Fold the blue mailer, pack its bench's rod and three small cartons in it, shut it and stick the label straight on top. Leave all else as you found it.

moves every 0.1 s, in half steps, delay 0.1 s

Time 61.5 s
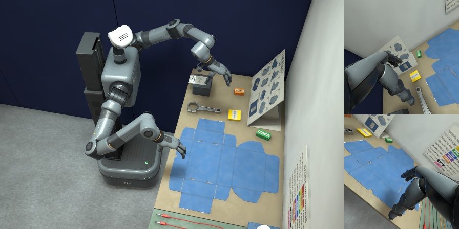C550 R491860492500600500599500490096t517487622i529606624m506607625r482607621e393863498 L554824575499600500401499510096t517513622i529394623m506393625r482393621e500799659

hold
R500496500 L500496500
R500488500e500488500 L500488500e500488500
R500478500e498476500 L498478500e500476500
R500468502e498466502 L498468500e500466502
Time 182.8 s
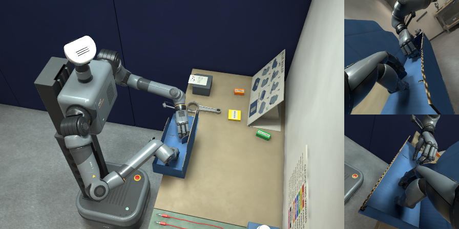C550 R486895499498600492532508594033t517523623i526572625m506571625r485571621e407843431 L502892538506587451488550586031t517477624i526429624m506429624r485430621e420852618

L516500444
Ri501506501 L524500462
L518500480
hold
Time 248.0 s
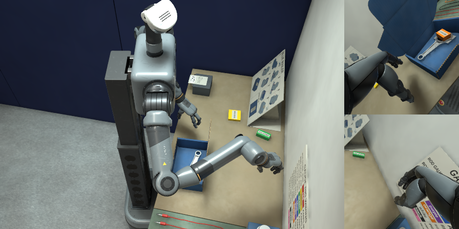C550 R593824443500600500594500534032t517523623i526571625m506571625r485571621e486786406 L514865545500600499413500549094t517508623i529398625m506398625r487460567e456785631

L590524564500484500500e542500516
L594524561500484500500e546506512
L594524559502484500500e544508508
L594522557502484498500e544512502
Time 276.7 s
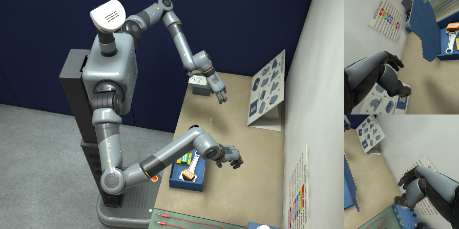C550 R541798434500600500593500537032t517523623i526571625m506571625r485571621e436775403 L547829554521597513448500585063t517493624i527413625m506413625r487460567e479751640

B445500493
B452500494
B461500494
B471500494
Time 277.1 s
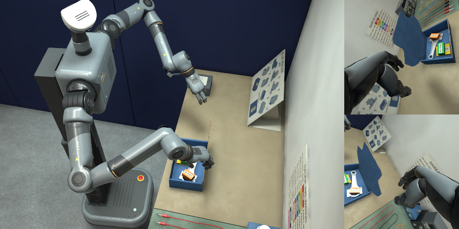C550 R515797434501600500594499535032t517523623i526571625m506571625r485571621e409775405 L523829554521597512449500586063t517493624i527413625m506413625r487460567e458751641

B482500497
hold
hold
hold
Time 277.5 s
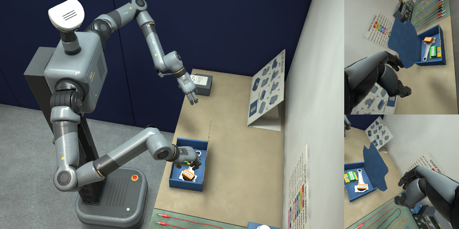C550 R505797434501600500594499534032t517523623i526571625m506571625r485571621e399775406 L514829553522597512450500587063t517493624i527413625m506413625r487460567e450751641

hold
hold
hold
hold
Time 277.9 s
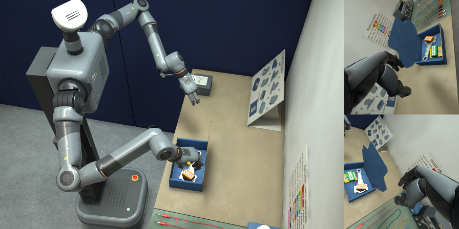C550 R506798434500600500594500534032t517523623i526571625m506571625r485571621e400775406 L516829554521597512450500587063t517493624i527413625m506413625r487460567e451751641

hold
hold
R502502500 L502502500
R500508500e500508500 L500508500e500508500
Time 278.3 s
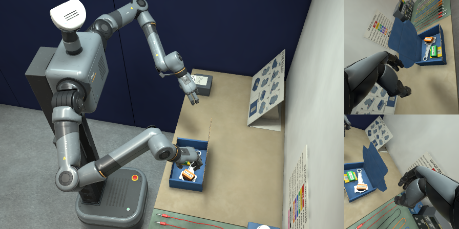C550 R506798434500600500594500534032t517523623i526571625m506571625r485571621e400775406 L516829553521597512450500587063t517493624i527413625m506413625r487460567e451751641

R498518500e500520500 L498518500e500520500
R498532500e500534500 L498532500e500532500
R500544500e498542500 L500544500e500542500
R502554500e498546502 L502554500e500550500
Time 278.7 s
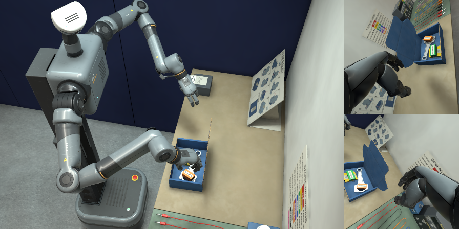C550 R506802434500600500594500534032t517523623i526571625m506571625r485571621e400779406 L515833553521597512450500587063t517493624i527413625m506413625r487460567e451755641

R502548500e498544502 L502548500e500546500
R500542500e500540500 L500540500e500542500
R498540500e500540500 L498538500e500540500
R498538500e500540500 L498538500e500538500
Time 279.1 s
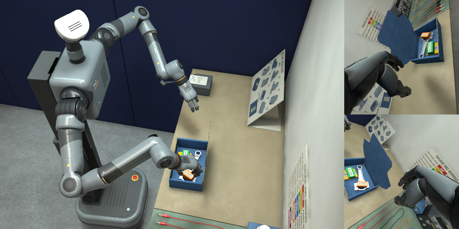C550 R506812434500600500594500534032t517523623i526571625m506571625r485571621e399788407 L516844553521597512450500587063t517493624i527413625m506413625r487460567e451765641

R498538500e500540500 L500538500e500538500
R500540500e500540500 L500540500e500540500
R500540500e500540500 L500540500e500540500
R500538500e500538500 L500538500e500540500
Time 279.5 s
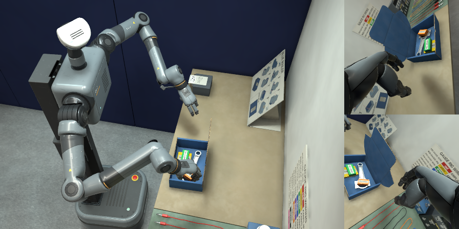C550 R506821434500600500594500534032t517523623i526571625m506571625r485571621e399797407 L516852553521597512450500587063t517493624i527413625m506413625r487460567e451774641

R500536502e500538500 L500536500e500538500
R500538500e500538500 L498538500e500538500
R500538500e500538500 L498538500e500538500
R500536500e500538500 L500536500e500536500
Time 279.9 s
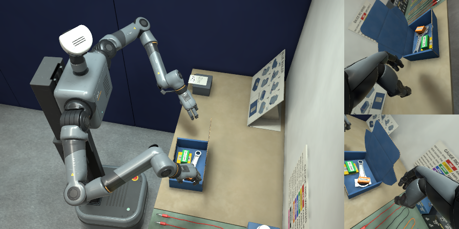C550 R506829434500600500594500534032t517523623i526571625m506571625r485571621e399806407 L515861553521597512450500587063t517493624i527413625m506413625r487460567e451782641

R500528500e502534498 L500528502e500532502
R500516500e502524498 L500516502e498520502
L500504500
hold
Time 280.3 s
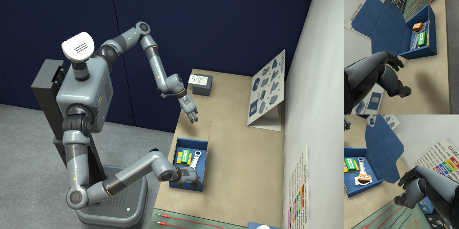C550 R506836434500600500594500534032t517523623i526571625m506571625r485571621e400813406 L515867554521597512450500587063t517493624i527413625m506413625r487460567e451789641

hold
hold
R500500500
Lt500501500i500499500
Lt500505500i500495501m500497500r500501505
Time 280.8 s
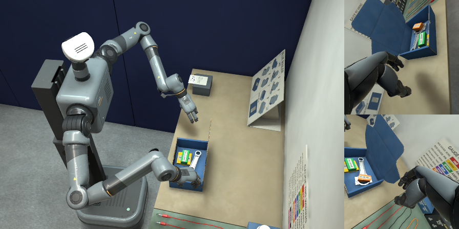C550 R506835434500600500594500534032t517523623i526571625m506571625r485571621e400813406 L516867553521597512450500587063t517493624i527413625m506413625r487460567e451789641

Lt500512500i501489501m500490501r500498526
Lt500513500i502483499m500484501r498471550
Lt500514499i501489499m500483500r496443549
Lt500510498i501494499r495442529
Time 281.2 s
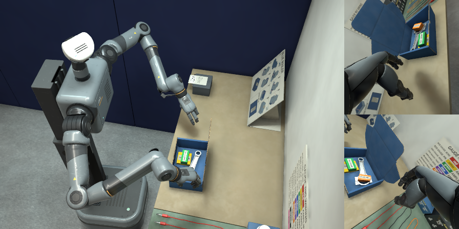C550 R506835434500600500594500534032t517523623i526571625m506571625r485571621e400813406 L515867553521597512450500587088t517505624i529399625m506401626r487450606e451789641

Li500497499r496458506
hold
Lr499490498
hold
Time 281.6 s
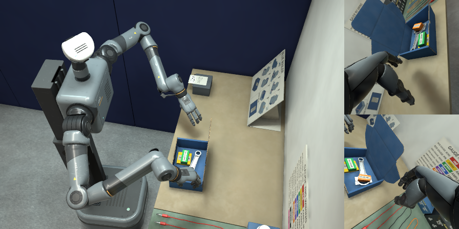C550 R506835434500600500594500534032t517523623i526571625m506571625r485571621e400813406 L515867553521597512450500587096t517512622i529394624m506394625r482396622e451789641

hold
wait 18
R500500502502500500500i500501500m500501500r500501500 L502498500498498500500t500497501i500501500r500501500
R508494504514504500500t500499500 L516494498490488502500t500488502i499506502m500506500r501506500
R518488508528510500500 L530492496482478504500t500483502i499511501m500511500r501512500
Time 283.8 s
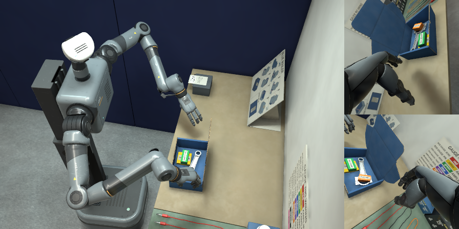C550 R506835434500600500594500534032t517523623i526571625m506571625r485571621e400813406 L516867553521597512450501587096t517512622i529395624m506393625r482393621e451789641

R522486512536512500500 L534490494476474506500t500485501i499510500m500511500r501512500
R522486512536512500500 L536490496476472506500t500490500i499509499m500511500r501512500
R520486510536512500500 L534488494476472504500t500491499i499509499m500511499r501512500
R520486510536512500500 L532488494476472504500t500495500i499511500m500512500r501512500
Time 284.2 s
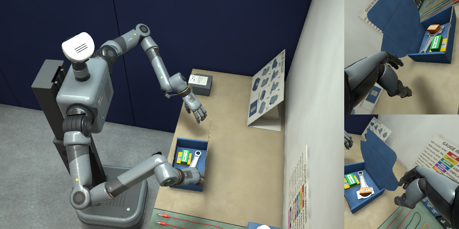C550 R510832437501597523596493525034t517522623i526572625m506572625r485572621e402816409 L522865552516599500435511575072t517495624i528408625m506405625r483406621e450793641

R520486512536512500500 L528490496476472506500t500498500i500501500m500502500r500505500
R522488512536512500500 L526492496476472506500t500493500i500502500m500500501r500504500
R522488512536512500500 L526492498476472504500t500499500i500502500m500502500
R520488512536512500500 L526492496476472504500t500499500i500502500m500502500
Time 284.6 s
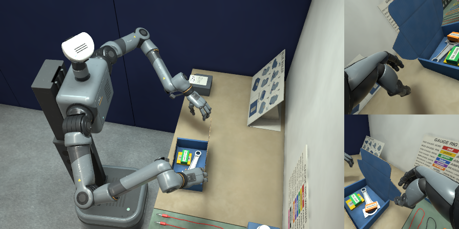C550 R515829440503588548598488514034t517522623i526572625m506572625r485572621e405821412 L529862550514598485420520556060t517490624i527414625m506413625r484416621e449799640

R520488512534512500500 L524492496476472504500t500494499i500506500m500505499
R520488512534512498500 L522492494476474504500t500500499i500503500m500504500r500501500
R520490512536512498500 L522492496476472504500t500496500m500502500
R520490512536512500500 L522492496476472506500t500503500m500502500e490538488
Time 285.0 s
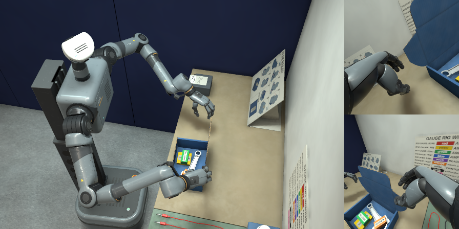C550 R520825444509570571599486500034t517522623i526572625m506572625r485572621e407827417 L535860549515594469409525532049t517485623i527420625m506418625r484418621e446810638

R520490512536512500500 L520494496476472506500e492538486
R520490514536512500500 L520494496476472504500
R520490514536512500500 L520494496476472504500
R518490512532510500500 L522492496476472504500
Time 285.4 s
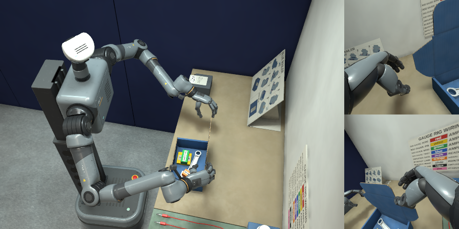C550 R524823447515551585599488490034t517522623i526572625m506572625r485572621e408832421 L539859548519589458404525510051t517487623i527420625m506419624r484419621e444816636

R510494508520506500500 L522492494476472504500
R504498504 L522492494478472504500
L520492494476472506500
L522492492476472506500
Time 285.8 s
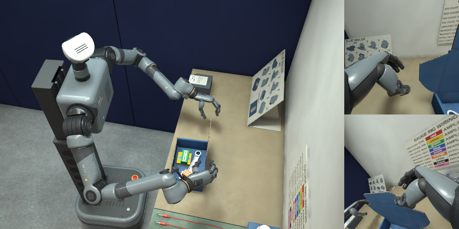C550 R527821449519537591598490483034t517522623i526572625m506572625r485572621e409835424 L544857546527580447404520482051t517487623i527420625m506419624r484419621e442828628

L524494494476472504500
L524492492476472504500e500532460
L524492490476472506500
L526490490476472504500
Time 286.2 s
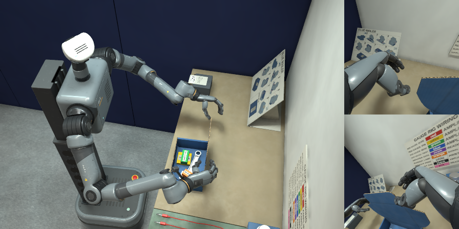C550 R527821449519537591598490483034t517522623i526572625m506572625r485572621e409835424 L549855544535572440408513462051t517487623i527420625m506419624r484419621e441834622

L528490490478472504500
L524490490478474504500
L514492492486484502500
L504500498
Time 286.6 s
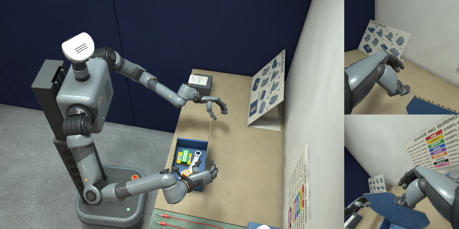C550 R527821449519538591598490483034t517522623i526572625m506572625r485572621e409835424 L555853542545563436418501443051t517487623i527420625m506419624r484419621e442840611

hold
L500500502500500500500
L500500500
hold
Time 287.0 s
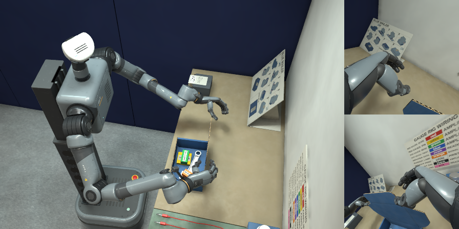C550 R527821449519538591598490483034t517522623i526572625m506572625r485572621e409835424 L556853542546562436419500441051t517487623i527420625m506419624r484419621e442840610

hold
L500498498
hold
hold
hold
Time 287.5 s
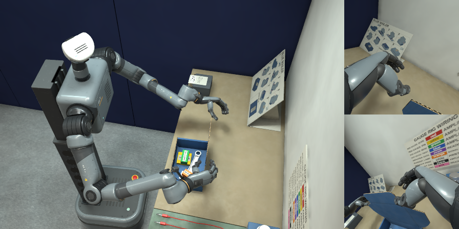C550 R527821449519538591598490483034t517522623i526572625m506572625r485572621e409835424 L556853541546562436419500441051t517487623i527420625m506419624r484419621e442840610

R504510522502500502500
R510520544502500504500
R512520548 L500500502
R510516540
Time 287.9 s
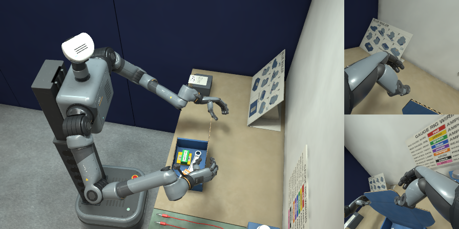C550 R528824455519537591598492483034t517522623i526572625m506572625r485572621e410836425 L556853541546562436419500441051t517487623i527420625m506419624r484419621e442840610

R506514534
R506512530
R504508518
hold
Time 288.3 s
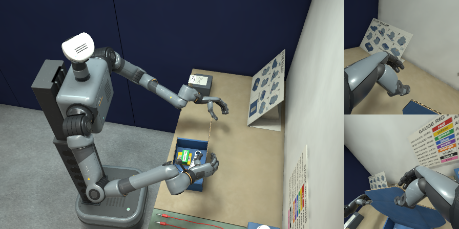C550 R530826462519537591598492483034t517522623i526572625m506572625r485572621e410837428 L556853542546562436419500441051t517487623i527420625m506419624r484419621e442840610

hold
R498500500
Rt500502500i500497500m500497500r500498500
Rt500505500i499495500m500495500r500495500
Ri499494500m500495500
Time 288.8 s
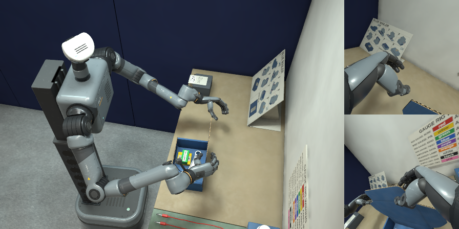C550 R530827462519537591598492483033t517522623i526571625m506571625r485572621e410838428 L556853542546562436419500441051t517487623i527420625m506419624r484419621e442840610

Rt500504500i499494500m500495500r500495500
Rt500504500i499494500m500495500r500495500
Ri499494500m500495500r500495500
Rt499503500i499494500m500494500r500495500
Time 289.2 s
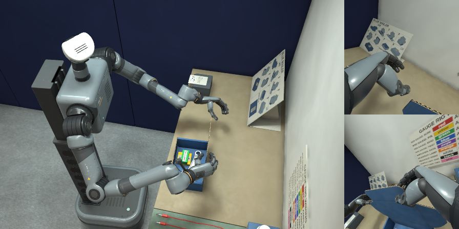C550 R530827462519537591598492483021t517527623i525564625m506565625r486566621e410838428 L556853542546562436419500441051t517487623i527420625m506419624r484419621e442840610

Rt499504500i499494500m500494500r500495500
Rt500504500i499494500m500494500r500495500
Rt500504500i499493500m500494500r500495500
Rt500504500m500494499r500495500
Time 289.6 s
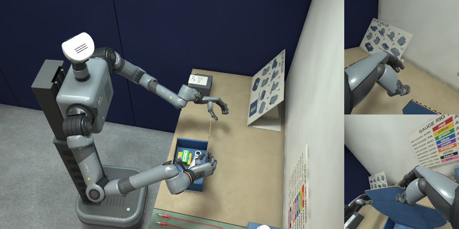C550 R530827462519537591598492483010t517531623i524557625m506558625r486560621e410838428 L556853542546562436419500441051t517487623i527420625m506419624r484419621e442840610

Rt500504500r500495500
R498500502498500498500t500505500i500498499m500497500r500495500 L498500496
R490500502496500486500t500504499i500495499m500499500r501494500 L494500478
R482502504494500470500t501513495i499490496m500497498r501494500 L488498460
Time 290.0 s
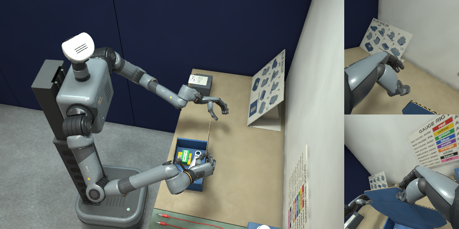C550 R530827462519537591598491483001t517535624i524553625m506552624r487554621e410838428 L556853541546562436419500441051t517487623i527420625m506419624r484419621e442840609

R476504504494500464500t503521491i499484493m500495496 L478498462e498508484
R476506504494500462500t503524490i499482492m500494497 L466500474e488508496
R480508504494500462500 L458502492500494500500e474514500
R482510502492500462500i498481492 L452502502500488500500e464520498
